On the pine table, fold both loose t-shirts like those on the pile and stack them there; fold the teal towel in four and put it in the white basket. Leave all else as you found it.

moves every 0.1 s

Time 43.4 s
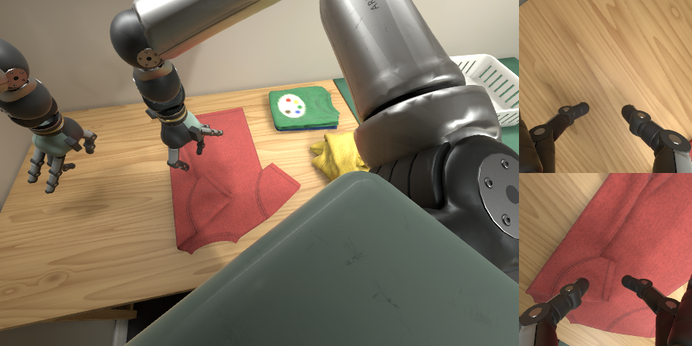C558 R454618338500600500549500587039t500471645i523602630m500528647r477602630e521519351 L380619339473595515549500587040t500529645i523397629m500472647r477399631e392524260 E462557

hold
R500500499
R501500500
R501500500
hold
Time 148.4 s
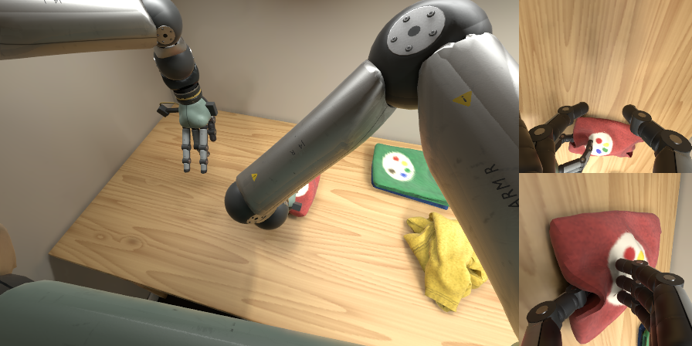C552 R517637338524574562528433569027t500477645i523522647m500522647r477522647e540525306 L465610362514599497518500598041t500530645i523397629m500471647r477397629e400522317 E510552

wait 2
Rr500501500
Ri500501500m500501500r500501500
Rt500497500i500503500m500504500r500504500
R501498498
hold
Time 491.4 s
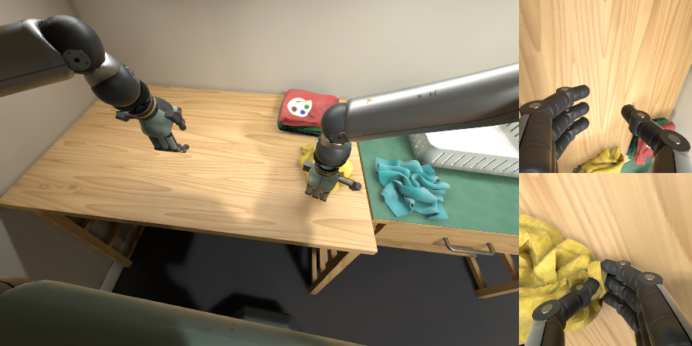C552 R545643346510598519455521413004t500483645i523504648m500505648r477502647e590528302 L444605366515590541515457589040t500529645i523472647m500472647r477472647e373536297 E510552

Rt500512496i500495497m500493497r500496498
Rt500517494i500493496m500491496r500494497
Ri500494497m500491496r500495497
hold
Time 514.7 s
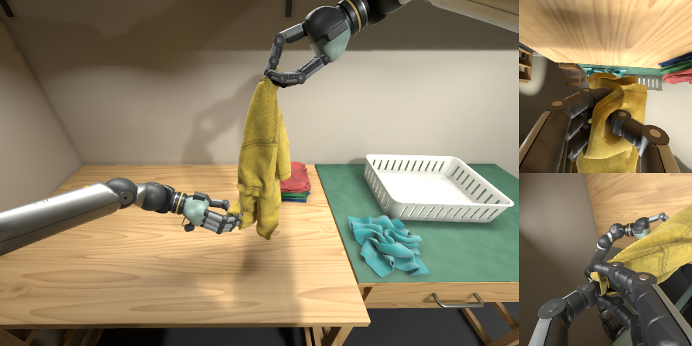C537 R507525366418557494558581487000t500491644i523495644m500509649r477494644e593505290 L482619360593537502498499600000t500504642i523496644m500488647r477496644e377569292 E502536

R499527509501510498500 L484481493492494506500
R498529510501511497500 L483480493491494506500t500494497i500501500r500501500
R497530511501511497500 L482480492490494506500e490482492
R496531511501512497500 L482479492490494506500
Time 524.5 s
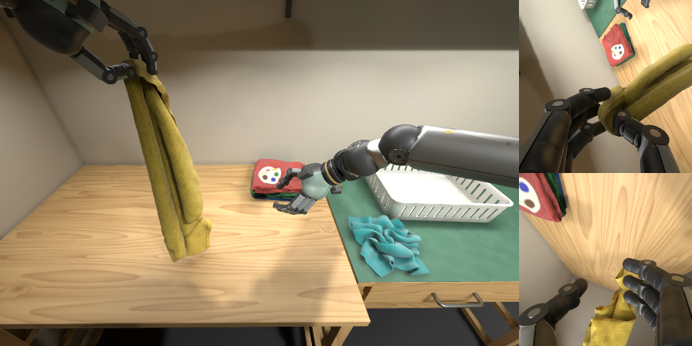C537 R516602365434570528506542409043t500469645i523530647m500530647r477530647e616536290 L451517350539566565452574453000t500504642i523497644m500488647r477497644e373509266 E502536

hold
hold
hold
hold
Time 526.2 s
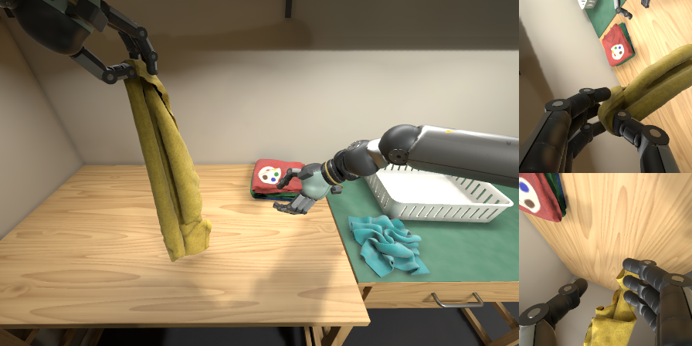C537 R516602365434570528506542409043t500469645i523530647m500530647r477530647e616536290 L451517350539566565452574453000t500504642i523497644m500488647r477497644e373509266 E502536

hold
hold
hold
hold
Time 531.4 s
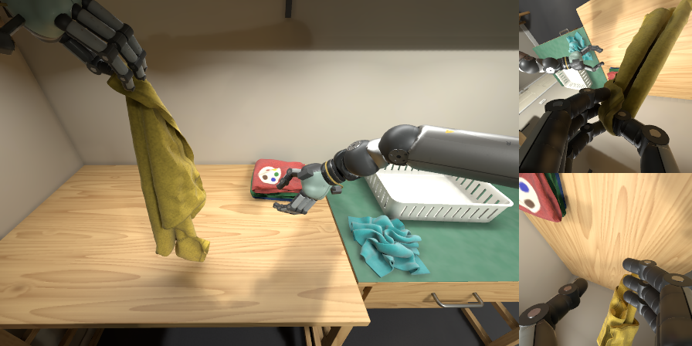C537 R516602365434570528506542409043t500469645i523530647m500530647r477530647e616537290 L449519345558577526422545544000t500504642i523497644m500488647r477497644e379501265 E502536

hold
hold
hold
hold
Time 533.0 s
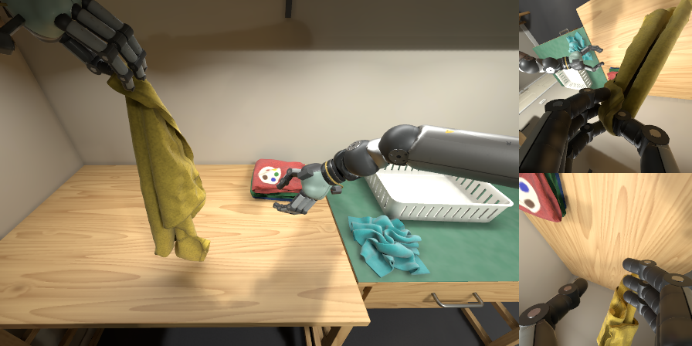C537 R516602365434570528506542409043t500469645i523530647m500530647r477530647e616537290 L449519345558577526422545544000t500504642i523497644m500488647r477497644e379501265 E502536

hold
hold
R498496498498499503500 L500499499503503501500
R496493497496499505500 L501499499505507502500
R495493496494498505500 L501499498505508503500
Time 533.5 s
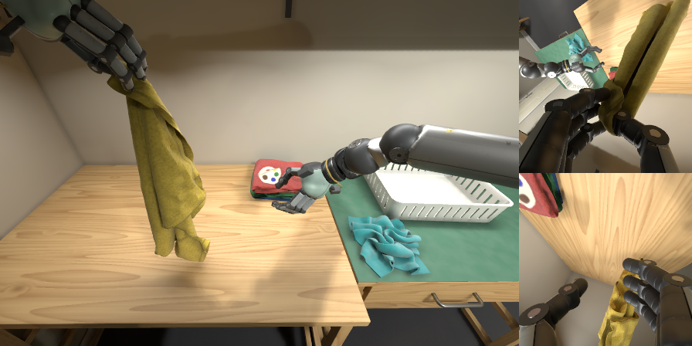C537 R515601364431568526505539408043t500469645i523530647m500530647r477530647e616537290 L449519345559577526424542549000t500504642i523497644m500488647r477497644e379501265 E502536

R495493496494498506500 L501499498505508503500
R494492495494498506500 L501499498505509503500
R494491495493497506500i500501500m500501500 L501499498506509504500
R493490495492497507500 L501499498507510504500
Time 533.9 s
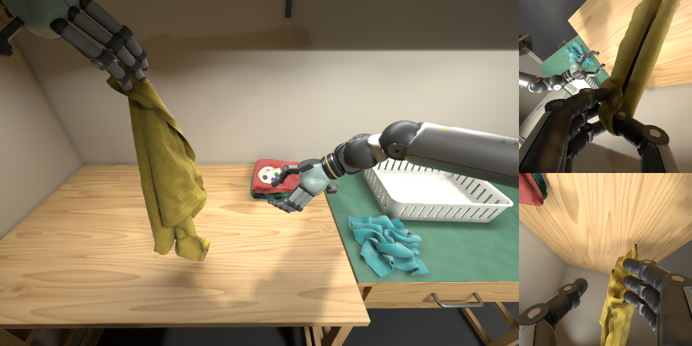C537 R512597362425564516505530405044t500469645i523530647m500530647r477530647e616539291 L449519344558578524429534562000t500504642i523497644m500488647r477497644e380500265 E502536

R493491495492497508500 L501499498506511504500
R493490495492497508500 L501499498506511504500e506492498
R493490494492497508500 L502499498507511504500
R492489494492497508500 L502499498508511504500
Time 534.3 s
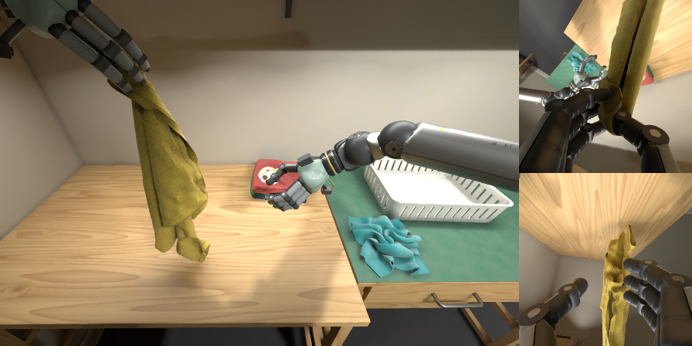C537 R508593360416555504507518402044t500469645i523530647m500530647r477530647e615542293 L449519344557579522440521577000t500504642i523497644m500488647r477497644e381498263 E502536

R492490495492497508500 L501499498507511504500
R491490495492497508500 L501499498507511504500
R492491495493497507500t500499500r500501500 L501499499507510504500
R493491495493497507500 L501499499507510504500
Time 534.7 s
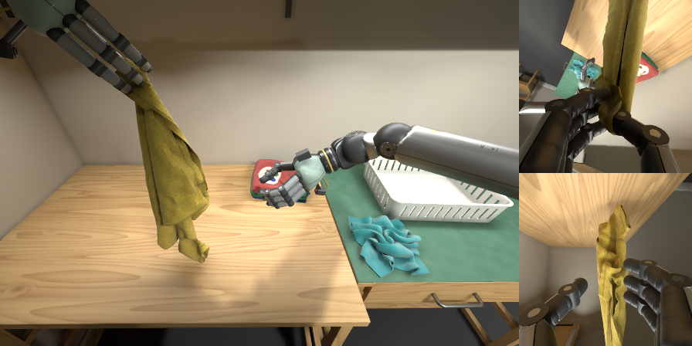C537 R504589358411545494510507401044t500468645i523530647m500530647r477530647e613546295 L449519344556580522453509588000t500504642i523497644m500488647r477497644e383496263 E502536

R494492495493498507500 L501499498506510504500
R494492495494498507500 L501499498505509504500
R494492495494498506500 L502499498505508503500
R494492495494498506500 L502498498506508503500
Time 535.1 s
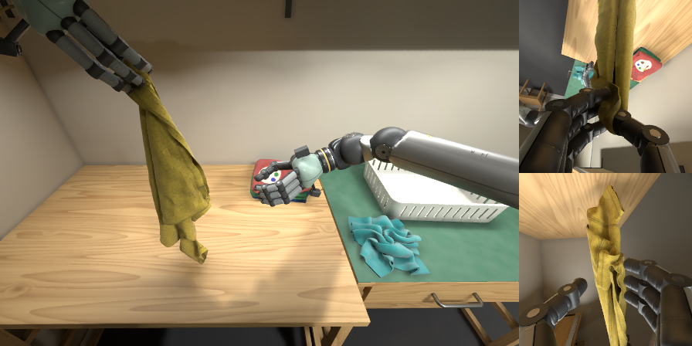C537 R501585356407535488513499401045t500468645i523530647m500530647r477531647e612550296 L450519344555581521465499594000t500504642i523497644m500488647r477497644e384494262 E502536

R495494496495498505500 L500499498505507503500
R497496497497499503500 L500499498503504502500
hold
hold
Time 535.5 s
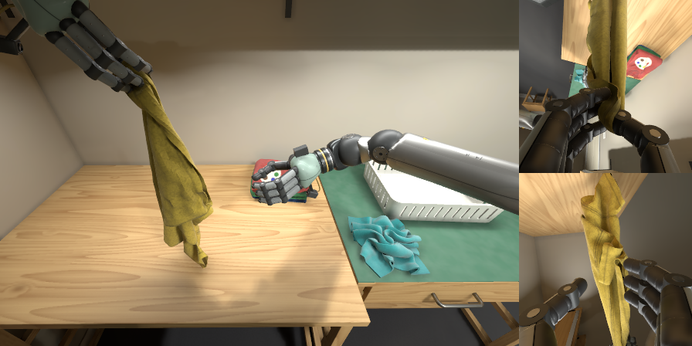C537 R500584356406531485514495401045t500468645i523530647m500530647r477531647e612553296 L450519344554581521470495595000t500504642i523497644m500488647r477497644e385493262 E502536

hold
hold
hold
hold
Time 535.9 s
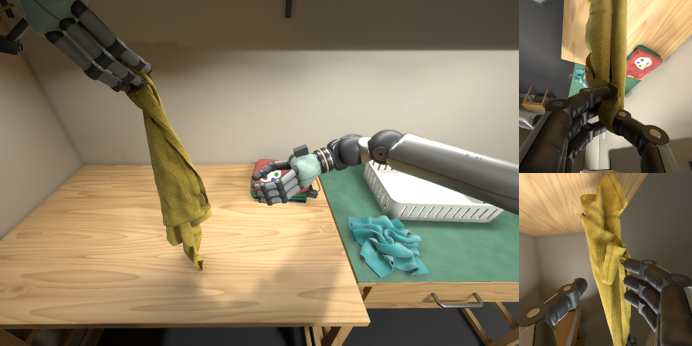C537 R500584356406531485514495401045t500468645i523530647m500530647r477531647e612553297 L450519344554581521470495595000t500504642i523497644m500488647r477497644e385493262 E502536

hold
hold
hold
hold
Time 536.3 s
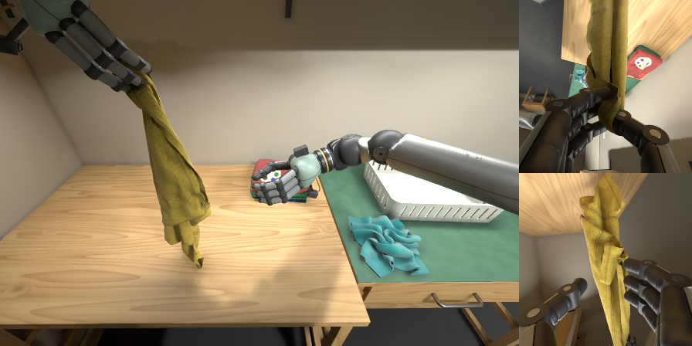C537 R500584356406531485514495401045t500468645i523530647m500530647r477531647e612553296 L450519344554581521470495595000t500504642i523497644m500488647r477497644e385493262 E502536

hold
hold
hold
hold
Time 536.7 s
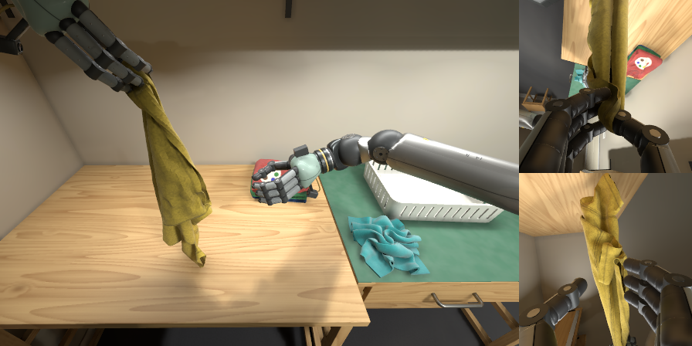C537 R500584356406531485514495401045t500468645i523530647m500530647r477531647e612553296 L450519344554581521470495595000t500504642i523497644m500488647r477497644e385493262 E502536

hold
hold
hold
hold
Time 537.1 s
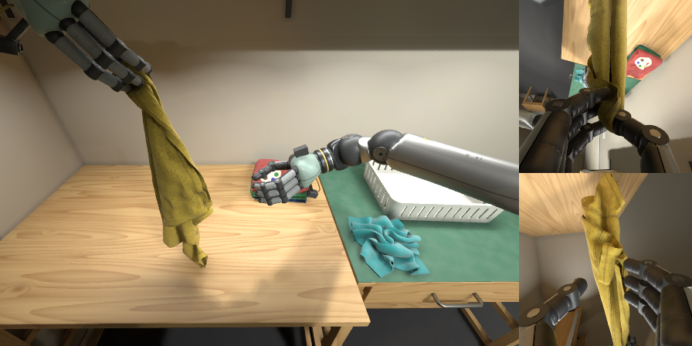C537 R500584356406531485514495401045t500468645i523530647m500530647r477531647e612553296 L450519344554581521470495595000t500504642i523497644m500488647r477497644e385493262 E502536

hold
hold
hold
hold
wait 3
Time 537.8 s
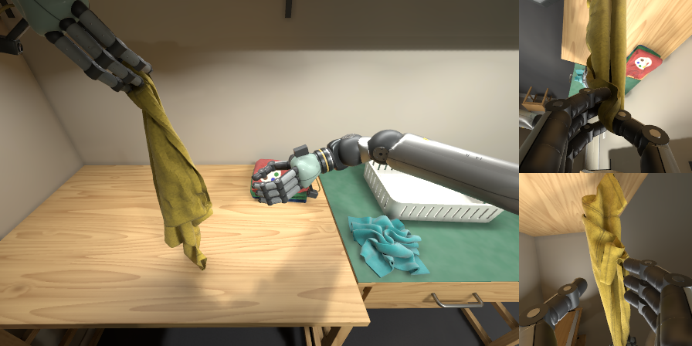C537 R500584356406531485514495401045t500468645i523530647m500530647r477531647e612553297 L450519344554581521470495595000t500504642i523497644m500488647r477497644e385493262 E502536

hold
hold
hold
hold
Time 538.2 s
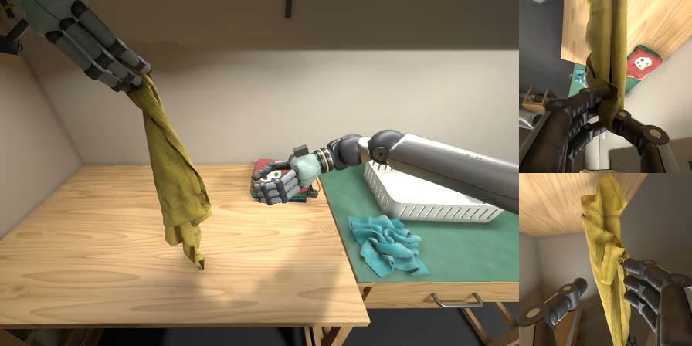C537 R500584356406531485514495401045t500468645i523530647m500530647r477531647e612553297 L450519344554581521470495595000t500504642i523497644m500488647r477497644e385493262 E502536

hold
hold
hold
hold
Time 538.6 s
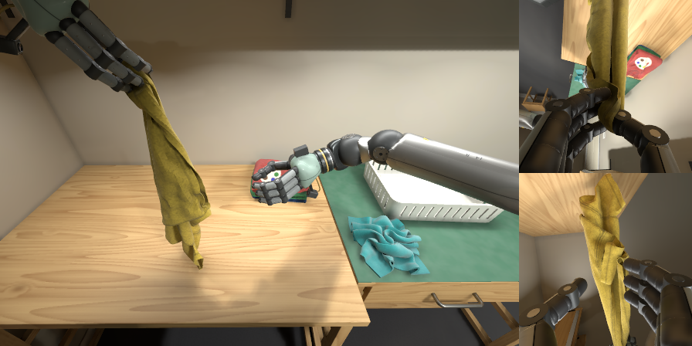C537 R500584356406531485514495401045t500468645i523530647m500530647r477531647e612553297 L450519344554581521470495595000t500504642i523497644m500488647r477497644e385493262 E502536

hold
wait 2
R495499494
R490498490
R488498488
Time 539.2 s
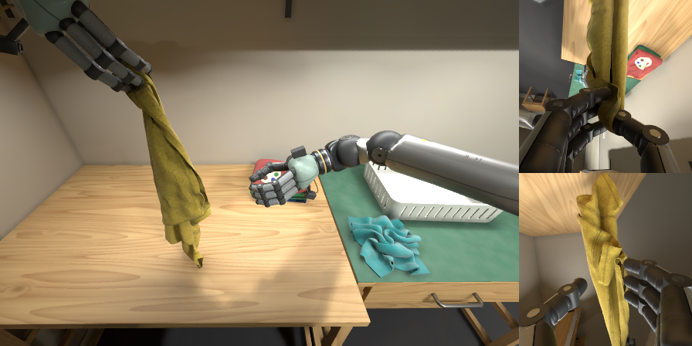C537 R498584354406531485514495401045t500468645i523530647m500530647r477531647e612553296 L450519344554581521470495595000t500504642i523497644m500488647r477497644e385493262 E502536

R487498487
R486498485
R486498484500499501500
R485498484
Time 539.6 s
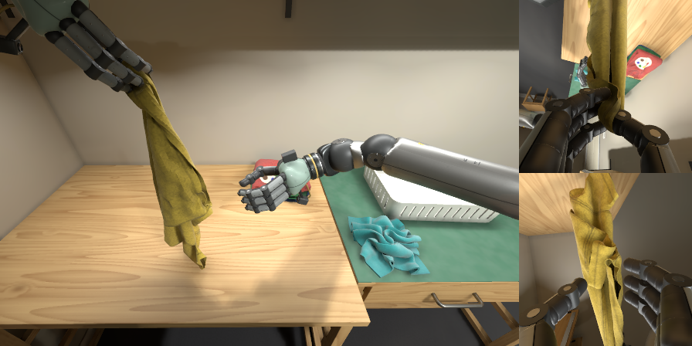C537 R492583348406531485515495401045t500468645i523530647m500530647r477531647e612554297 L450519344554581521470495595000t500504642i523497644m500488647r477497644e385493262 E502536

R484498484500500500500e497500503
R483498486e495498504
R482498488t500501500r500499500
R481499490
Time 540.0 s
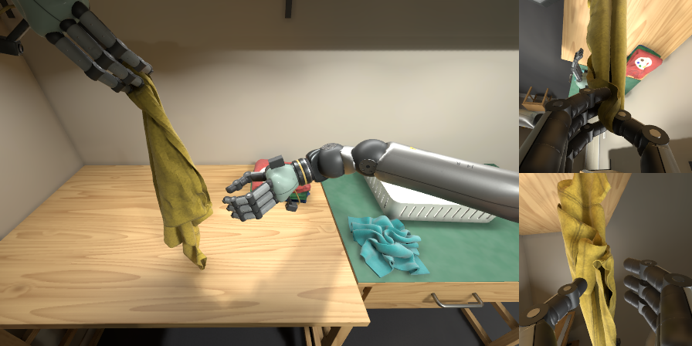C537 R484583343406531485515495401045t500468645i523530647m500530647r477531647e610554298 L450519344554581521470495595000t500504642i523497644m500488647r477497644e385493262 E502536

R480499492
R481500494
R482500495
R482501495
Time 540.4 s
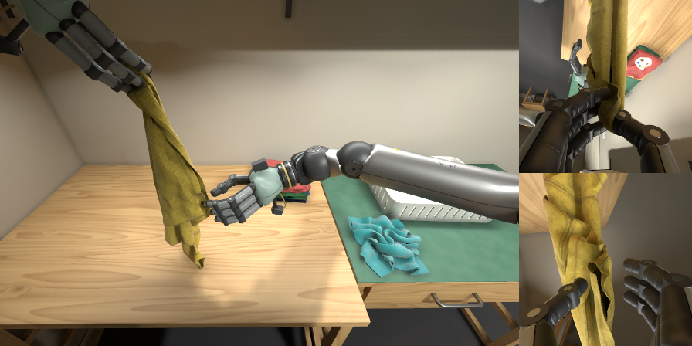C537 R475583340406531484515495401044t500469645i523530647m500530647r477530647e605555301 L450519344554581521470495595000t500504642i523497644m500488647r477497644e385493262 E502536

R483501495
R485501495
R487500496
R493500497 L501499499500501500500
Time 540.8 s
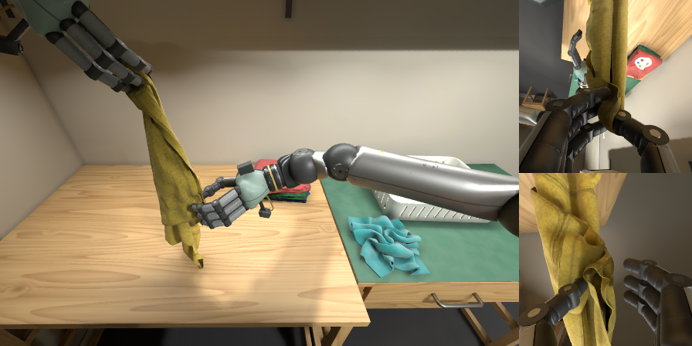C537 R468584339406531484515495401044t500469645i523530647m500530647r477530647e601556304 L450519344554581521470495595000t500504642i523497644m500488647r477497644e385493262 E502536

hold
R501499499
hold
hold
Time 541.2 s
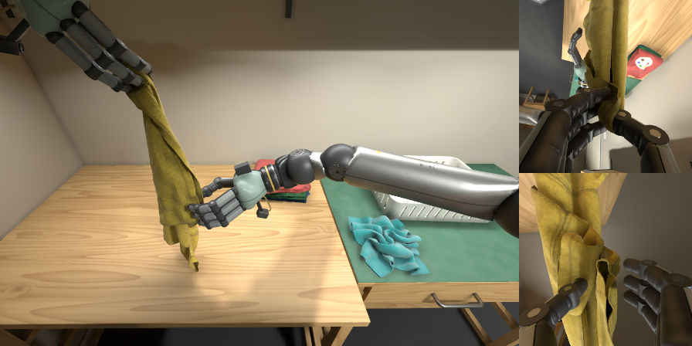C537 R468584339406531484515495401044t500469645i523530647m500530647r477530647e600556304 L450519344554581520471495596000t500504642i523497644m500488647r477497644e385493262 E502536

hold
hold
hold
hold
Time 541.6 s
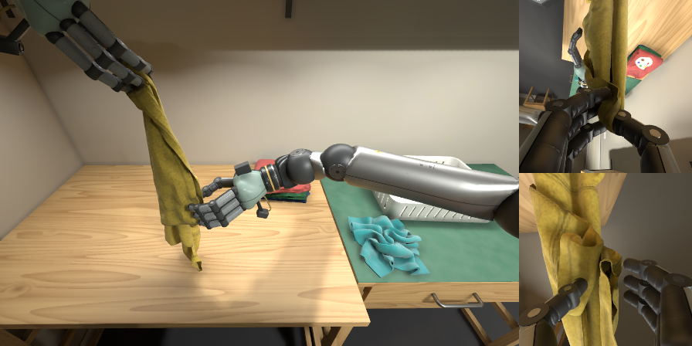C537 R468584339406531484515495401044t500469645i523530647m500530647r477530647e600556304 L450519344554581520471495596000t500504642i523497644m500488647r477497644e386493262 E502536

hold
hold
hold
hold
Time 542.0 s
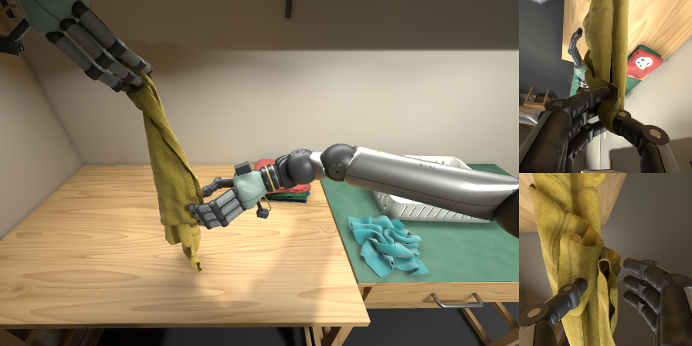C537 R468584339406531484515495401044t500469645i523530647m500530647r477530647e600556304 L450519344554581520471495596000t500504642i523497644m500488647r477497644e386493262 E502536

hold
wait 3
Rt500502500i500497500m500497500r500498500
R500500500499500500500t500503500i500498500
Rt500501500m500498500r500499500
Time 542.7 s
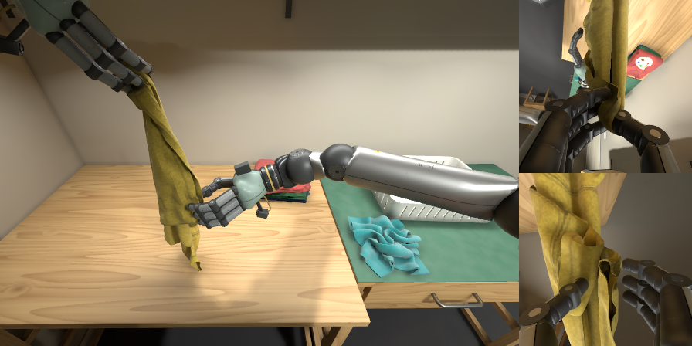C537 R468584339406531484515494401041t500470645i523529647m500529647r477529647e600556305 L450519344554581520471495596000t500504642i523497644m500488647r477497644e385493262 E502536

Rt500504500i500496500m500496500r500496500
R500499500t500505500i500495500m500495500r500495500
Rt500505500i500495500m500494500
R500500500t500505500i500495500m500494500r500495500
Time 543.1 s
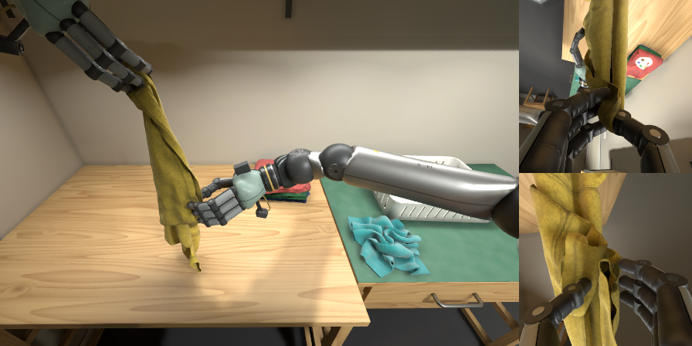C537 R467584339406531484515494401031t500474645i523524647m500523647r477524646e600556305 L450519344554581520471495596000t500504642i523497644m500488647r477497644e386493262 E502536

Rt500505500i500495500m500494500r500495500
R501500500t500505500i500495500r500495500
R501499500t500505500i500495500m500495500r500495500
R500499500t500505500i500495500r500495500
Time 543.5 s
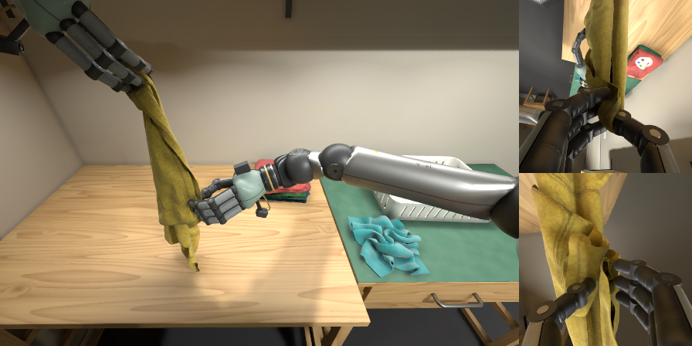C537 R467585340406531484515494401020t500480645i523518647m500517647r477518647e599556305 L450519344554581520471495596000t500504642i523497644m500488647r477497644e385493262 E502536

R500499500t500503499i500498499m500497499r500499499
R500500500t500508498i500496499m500495499r500496499
Rt500512495i500494498m500492497r500494498
R500500499t500512496
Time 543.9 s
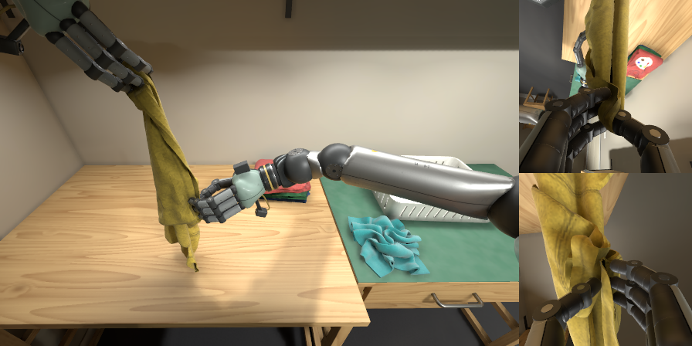C537 R467585340406531484515494401009t500486643i523515646m500513646r477515646e599557305 L450519344554581520471495596000t500504642i523497644m500488647r477497644e386493262 E502536

R500499500i500495499r500495499
Ri500496499m500497499r500496499
Rt500504499m500497500
Ri500497500m500496500r500498500
Rt500504499r500498500
Rt500504499i500498500m500495499
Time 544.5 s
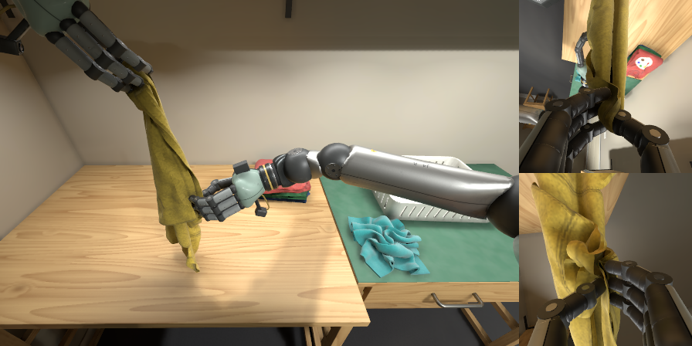C537 R467585341406531484515494401000t500493642i523508645m500510646r477508644e599557305 L450519344554581520471495596000t500504642i523497644m500488647r477497644e386493262 E502536

Rt500505499i500498500m500494499r500498500
Rt500505498m500494498r500498500
Rt500506498i500498500m500493498r500498500
Rr500498500
Ri500498500
Rt500507497m500492497
Ri500498499r500498499
Rm500491497r500498500
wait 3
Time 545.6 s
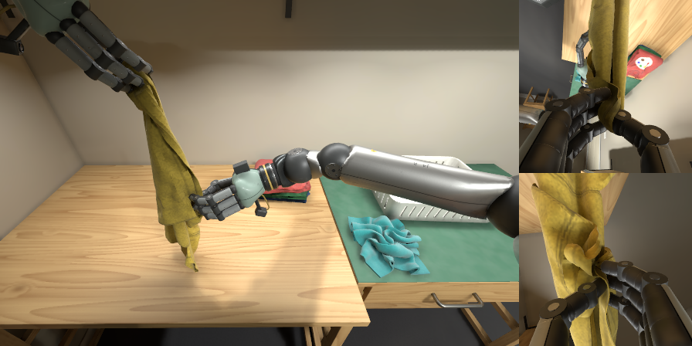C537 R467585341406531484515494401000t500493642i523504644m500510647r477504644e599557305 L450519344554581520471495596000t500504642i523497644m500488647r477497644e386493262 E502536

R505498499501500499500t500507497 L501499498498496499500
R510496499 L500499497497492498500
R513495499501500499500 L499499497496491497500
R514495499502500498500 L499499497496491497500
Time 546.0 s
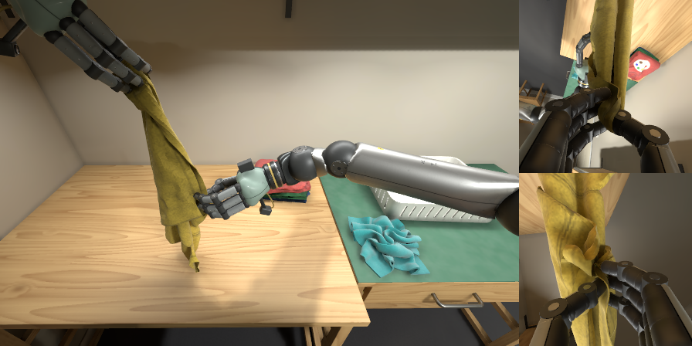C537 R470584341406532485515495401000t500493643i523504644m500510647r477504644e601555304 L449519344555581522462500593000t500504642i523497644m500488647r477497644e384495262 E502536

R514494500502499498500 L500499498495490497500
R515494500502499498500e508489496 L500499498495489497500
R516494501502500498500i500499500 L500499498495488497500
R516493500501500498500 L499499497494488497500
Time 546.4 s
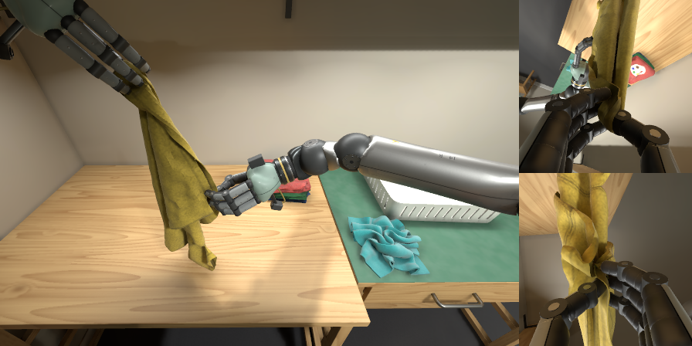C537 R476582341408535485515498401000t500493643i523504644m500510647r477504644e605551301 L449519343554580525448509585000t500504642i523497644m500488647r477497644e382497262 E502536

R516493499501500498500 L499499497494488497500
R515494499502500498500 L499499497495489497500
R515495500502500498500 L499500497496489497500
R513495500501499498500 L500499497496490497500e499502498
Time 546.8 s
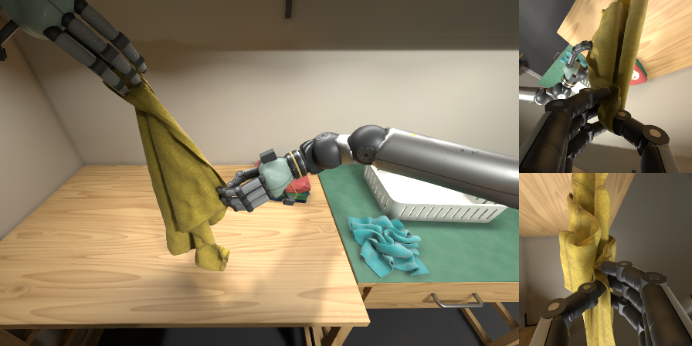C537 R482580341409538486515499401000t500493643i523503644m500510647r477504644e609548299 L448519343554580527436517575000t500504642i523497644m500488647r477497644e380499262 E502536

R512495500501499498500m500490497 L499499498496491497500
R511495500t500507497 L500499498496492498500
R507497499501500499500
Rt500508497
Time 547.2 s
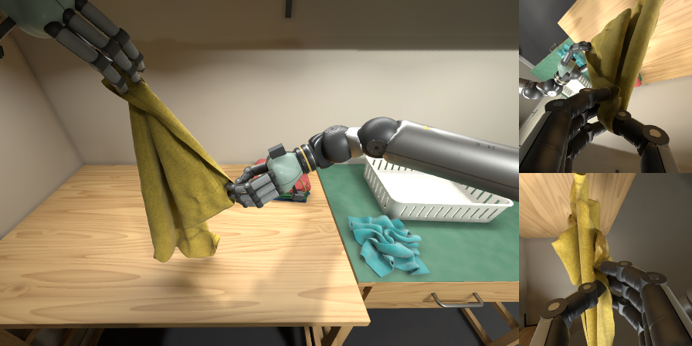C537 R487578342410541486515500401000t500493643i523503644m500510647r477504644e611546297 L448519343553580529428524564000t500504642i523497644m500488647r477497644e379499261 E502536

L500499499500500500500
R500499499r500499499
Rt500508496i500499500
Rm500489496
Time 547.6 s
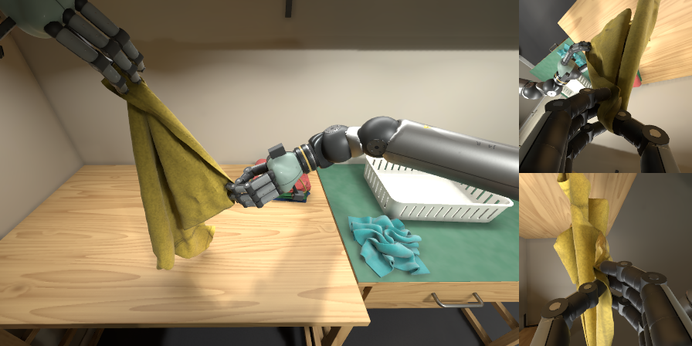C537 R487578342410541486515500401000t500494643i523503644m500511648r477503644e611546297 L448519343553580529428525564000t500504642i523497644m500488647r477497644e380499261 E502536

Rr500499500
hold
hold
hold
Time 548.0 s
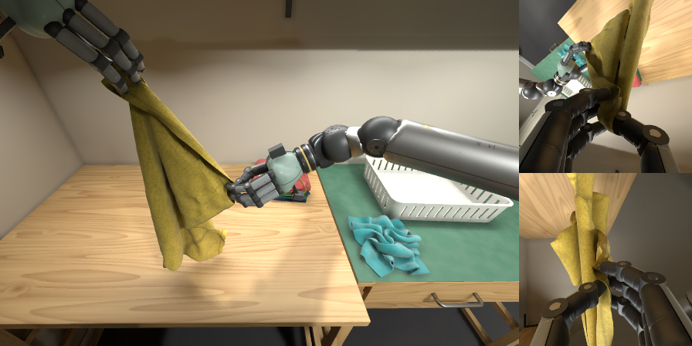C537 R487578342410541486515500401000t500494643i523502644m500511648r477503644e611546297 L448519343553580529428524564000t500504642i523497644m500488647r477497644e380499261 E502536

hold
hold
hold
hold
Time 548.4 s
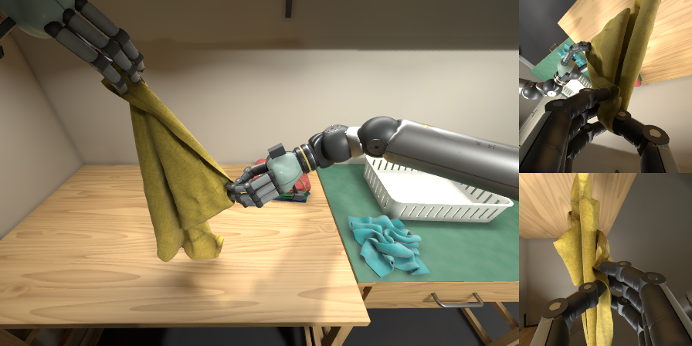C537 R487578342410541486515500401000t500494643i523502644m500511648r477503644e611546297 L448519343553580529428524564000t500504642i523497644m500488647r477497644e380499261 E502536

hold
hold
hold
hold
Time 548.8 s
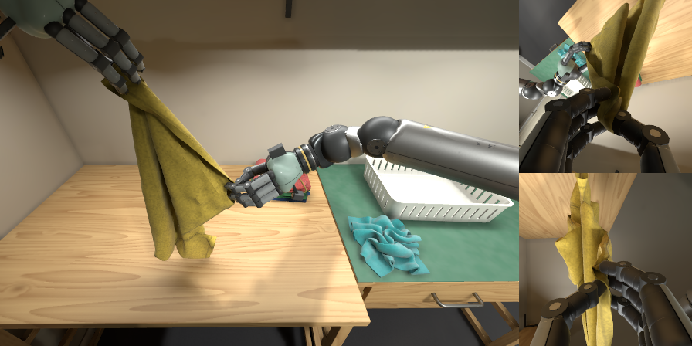C537 R487578342410541486515500401000t500494643i523502644m500511648r477503644e611546297 L448519343553580529428524564000t500504642i523497644m500488647r477497644e380499261 E502536

hold
hold
hold
hold
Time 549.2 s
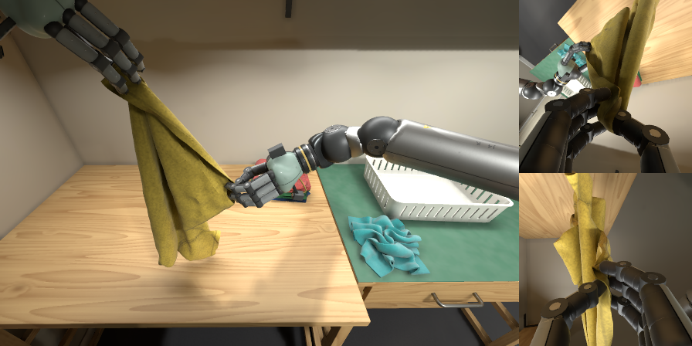C537 R487578342410541486515500401000t500494643i523502644m500511648r477503644e611546297 L448519343553580529428524564000t500504642i523497644m500488647r477497644e380499261 E502536

hold
hold
hold
hold
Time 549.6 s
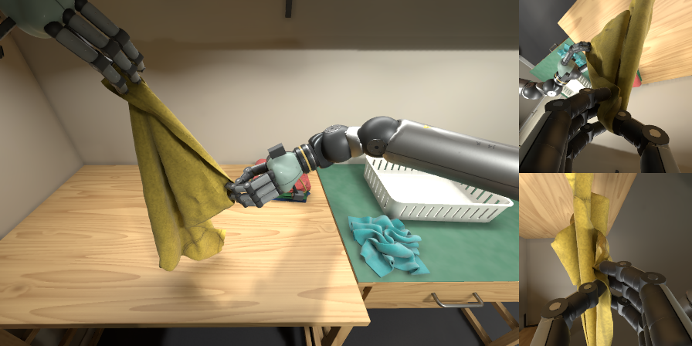C537 R487578342410541486515500401000t500494643i523502644m500511648r477503644e611546297 L448519343553580529428524564000t500504642i523497644m500488647r477497644e380499261 E502536

hold
hold
hold
hold
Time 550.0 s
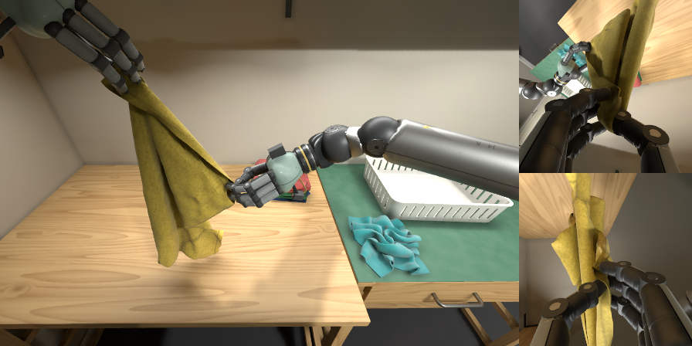C537 R487578342410541486515500401000t500494643i523502644m500511648r477503644e611546297 L448519343553580529428524564000t500504642i523497644m500488647r477497644e380499261 E502536

hold
hold
hold
hold
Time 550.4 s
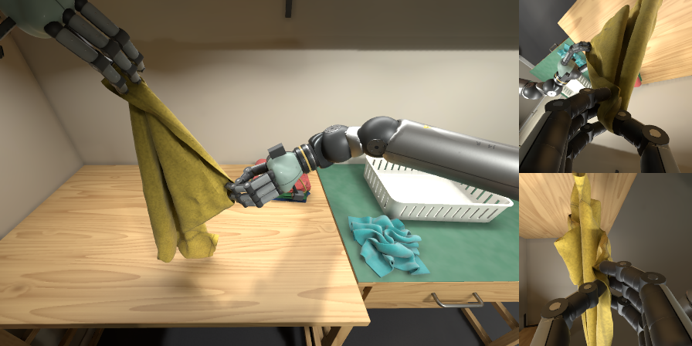C537 R487578342410541486515500401000t500494643i523502644m500511648r477503644e611546297 L448519343553580529428524564000t500504642i523497644m500488647r477497644e380499261 E502536

hold
hold
hold
hold
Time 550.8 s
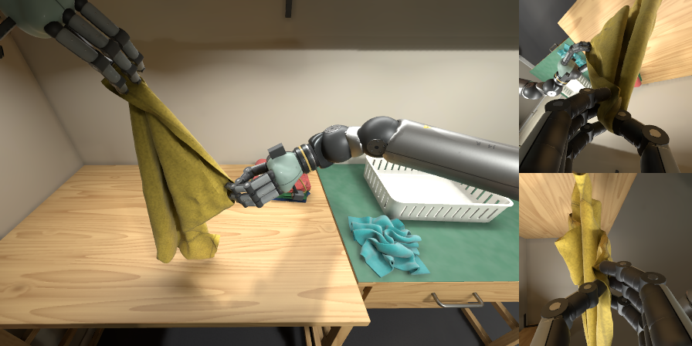C537 R487578342410541486515500401000t500494643i523502644m500511648r477503644e611546297 L448519343553580529428524564000t500504642i523497644m500488647r477497644e380499261 E502536

hold
hold
hold
hold
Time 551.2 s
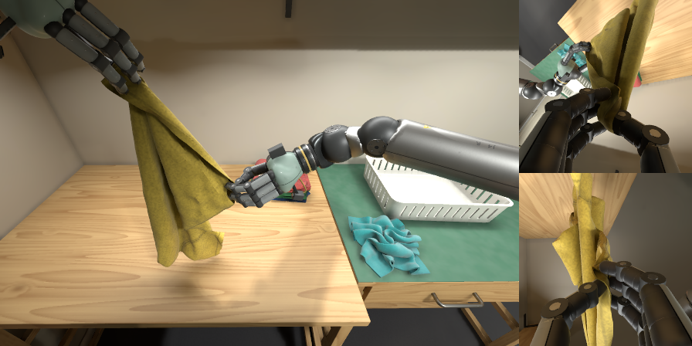C537 R487578342410541486515500401000t500494643i523502644m500511648r477503644e611546297 L448519343553580529428524564000t500504642i523497644m500488647r477497644e380499261 E502536

hold
hold
hold
hold
